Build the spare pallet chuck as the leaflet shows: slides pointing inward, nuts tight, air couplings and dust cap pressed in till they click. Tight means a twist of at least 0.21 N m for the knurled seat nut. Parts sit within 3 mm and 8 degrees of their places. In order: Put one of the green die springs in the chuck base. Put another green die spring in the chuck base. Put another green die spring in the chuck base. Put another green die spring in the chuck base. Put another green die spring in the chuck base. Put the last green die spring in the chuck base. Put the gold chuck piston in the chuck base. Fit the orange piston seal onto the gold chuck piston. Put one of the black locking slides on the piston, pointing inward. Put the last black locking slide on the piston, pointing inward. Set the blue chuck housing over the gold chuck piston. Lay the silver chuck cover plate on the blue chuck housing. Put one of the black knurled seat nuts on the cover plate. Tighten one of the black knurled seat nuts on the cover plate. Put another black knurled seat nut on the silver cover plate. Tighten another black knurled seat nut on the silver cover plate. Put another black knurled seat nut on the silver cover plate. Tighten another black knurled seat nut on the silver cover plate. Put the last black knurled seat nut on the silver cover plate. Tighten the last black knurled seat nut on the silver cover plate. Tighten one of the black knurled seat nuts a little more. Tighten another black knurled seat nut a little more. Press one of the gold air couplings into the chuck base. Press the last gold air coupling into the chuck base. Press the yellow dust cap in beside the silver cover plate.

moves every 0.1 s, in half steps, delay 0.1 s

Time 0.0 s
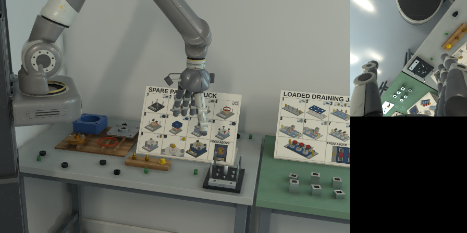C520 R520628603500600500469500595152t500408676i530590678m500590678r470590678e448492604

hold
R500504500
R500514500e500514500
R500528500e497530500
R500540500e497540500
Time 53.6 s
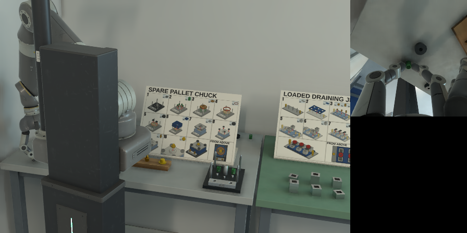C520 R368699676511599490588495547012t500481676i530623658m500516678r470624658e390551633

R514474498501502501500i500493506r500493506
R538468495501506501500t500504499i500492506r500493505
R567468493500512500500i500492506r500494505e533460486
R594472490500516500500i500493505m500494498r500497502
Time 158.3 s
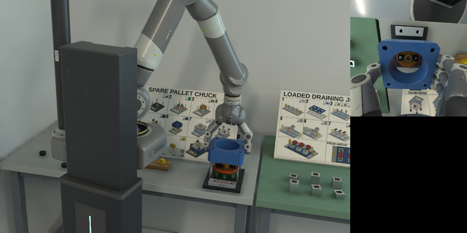C520 R556671648499600500403498523123t500424677i530571678m500571678r470571678e507524615

hold
R499500501500502500500
R497510503497502500500
R497514503
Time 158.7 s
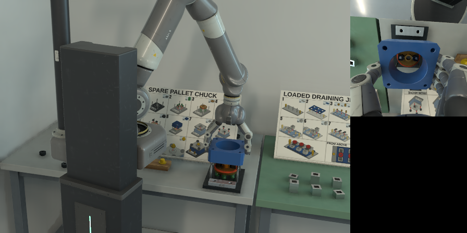C520 R556672648499600500403499523123t500424677i530571678m500571678r470571678e507524615

R500510503
R499504501
R499498501
hold
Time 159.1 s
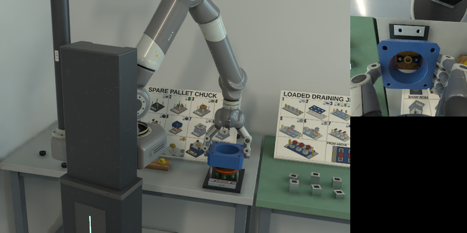C520 R556676649499600499403499524123t500424677i530571678m500571678r470571678e510526618

R499494499
hold
R499494496
R500494497
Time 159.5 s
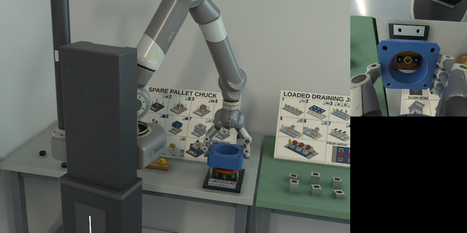C520 R556676649499600499403499524123t500424677i530571678m500571678r470571678e510526618

R501494499
R503494500
hold
R500492500
hold
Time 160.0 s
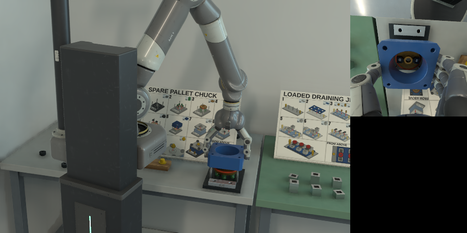C520 R556677649499600499403499524123t500425677i530571678m500571678r470571678e511526618

R497492500
hold
hold
hold
R500500500
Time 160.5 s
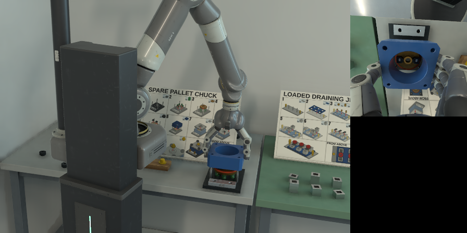C520 R556677649499600499403499524123t500424677i530571678m500571678r470571678e510526618

R500508500
R500514500
R500512500
R499504501
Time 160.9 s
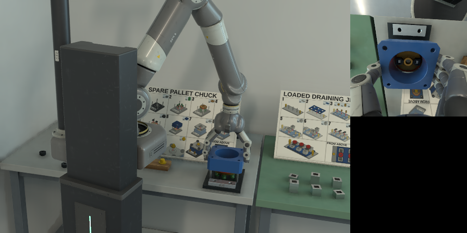C520 R556681649499600499403499523123t500424677i530571678m500571678r470571678e513528619

R499498501
hold
R499494499
R497494497
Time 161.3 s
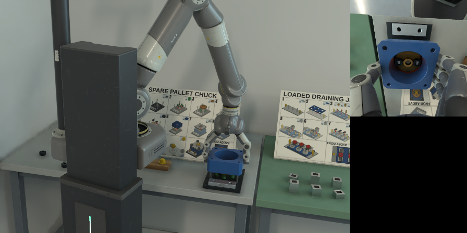C520 R556682649499600499403499524123t500424677i530571678m500571678r470571678e514529620

R497494497
R500494497
R501494499
R503494500
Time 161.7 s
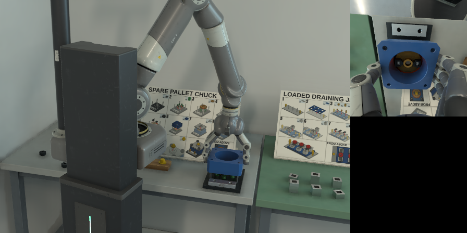C520 R556683649499600499403499524123t500424677i530571678m500571678r470571678e514529620

hold
R500492500
hold
R497492500
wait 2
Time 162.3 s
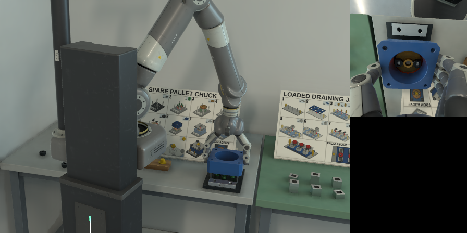C520 R556683649499600499403499524123t500424677i530571678m500571678r470571678e515529620

hold
R500500500
R500510500
R500520500
R500524500
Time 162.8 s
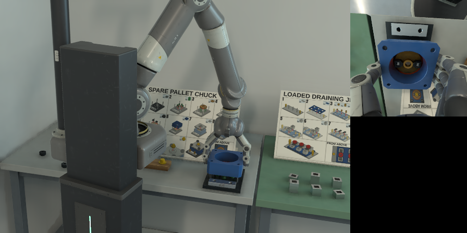C520 R556685649499600499403499524123t500424677i530571678m500571678r470571678e516530621

R499518499
R499508499
hold
hold
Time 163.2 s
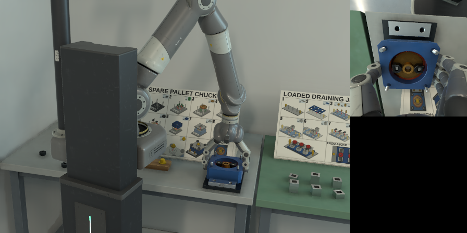C520 R556690649499600499403499524123t500424677i530571678m500571678r470571678e520533623

R500492500
hold
R500500500t500530501i500483501m500483501r500482501
Rt500510502i500494501m500494501r500494501
Rt500499500i500501500m500501500r500501500
Rt500498500i500502500m500502500r500502500
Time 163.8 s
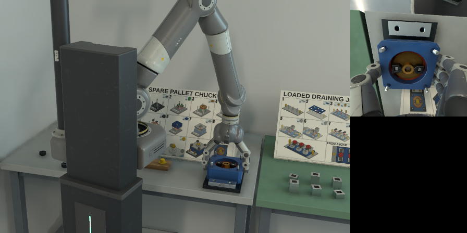C520 R556691649499600499403499524125t500423676i530572678m500572678r470572678e520533623

Rt500497500i500503500m500503500r500503500
Rt500497500i500504500m500504500r500504500
Rt500491500i500510500m500510500r500510500
Rt500493500
Rt500496500r500506500
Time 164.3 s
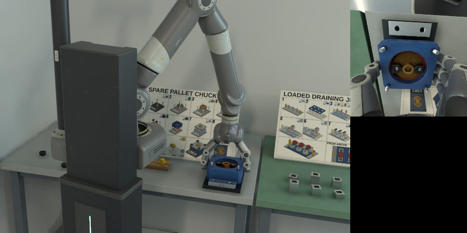C520 R556690649499600499403499523141t500416676i530580678m500580678r470580678e520533623

Rm500501500r500501500
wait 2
R500498500
R500486500
R497472500
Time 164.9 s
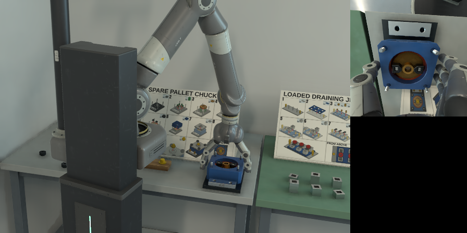C520 R556690649499600499403499524146t500414676i530584678m500583678r470583678e520533623

R494460503501502501500
R486452505
R460454518500504500500
R429462535500508500500
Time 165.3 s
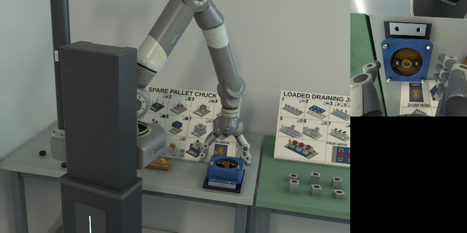C520 R554682649499600500403499524146t500414676i530584678m500583678r470583678e514528620

R406470548500510500500
R394476553500510500500
R388484556499510501500
R387490557499510501500
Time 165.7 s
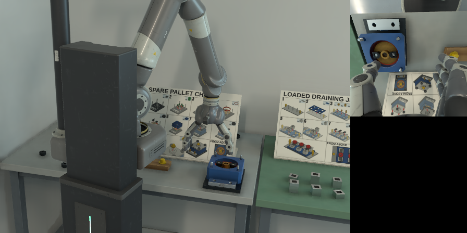C520 R535675659499600500405499531146t500414676i530584678m500583678r470583678e500522621

R387494557501510501500
R387496554501508501500
R387498557500508503500
R387498560500508503500
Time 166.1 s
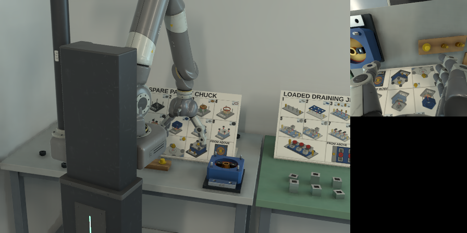C520 R511673672500600500408500538146t500414676i530584678m500583678r470583678e488520625

R390498560501510501500
R391500562501510501500
R391502564501512501500
R392504569501514501500
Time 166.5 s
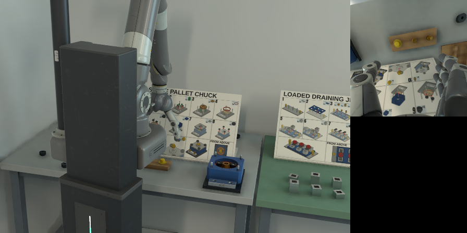C520 R486673685500600500411500545146t500414676i530584678m500583678r470583678e480521632

R393504570501514501500
R398506572500514503500e455524552
R400508575500514503500e455528555
R403512580501512501500
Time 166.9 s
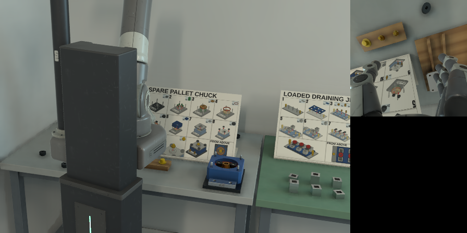C520 R463674701499600500416500555146t500414676i530584678m500583678r470583678e471526643

R415516588
R432522597501494501500
R461530609501476501500
R489536613503460500500
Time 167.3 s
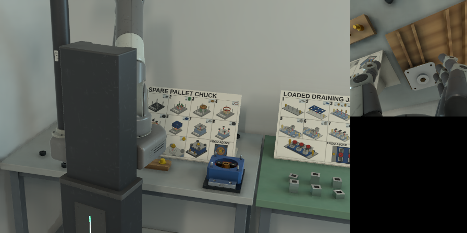C520 R446677718499600499419500559146t500414676i530584678m500583678r470583678e463535658

R511536601504456502500
R523532582503458503500
R523522558504468502500
R517512536503480500500
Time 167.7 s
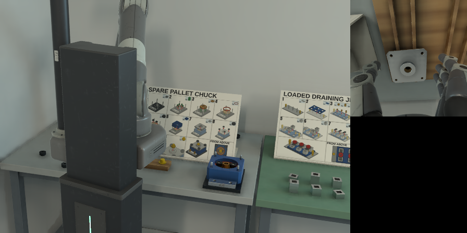C520 R445685742499600499405499531146t500414676i530584678m500583678r470583678e466550673

R506504516
hold
hold
hold
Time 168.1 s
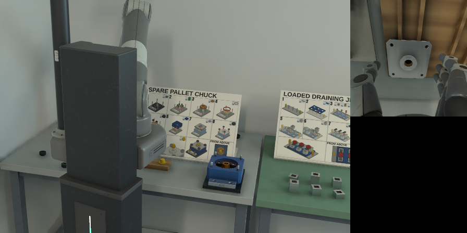C520 R447687747499600500402499522146t500414676i530584678m500583678r470583678e468554675

hold
hold
R500508500501498501500t500503500i500499500m500499500r500498500
R499520501t500509502i500496501m500496501r500495501
R501532501t500503501i500498501m500498501r500498501
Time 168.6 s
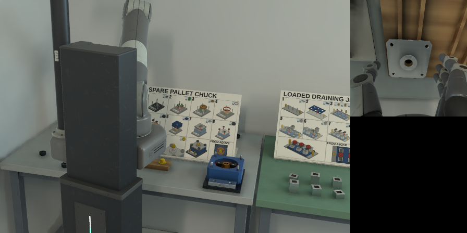C520 R447688748499600501402498522145t500415676i530584678m500583678r470583678e468554675

R500536503t500509502i500495501m500495501r500495501
R500532500t500499500i500500499m500500499r500499500
R500520500t500505501i500497501m500497501r500497501
R500510500t500495498i500502499m500503499r500503499
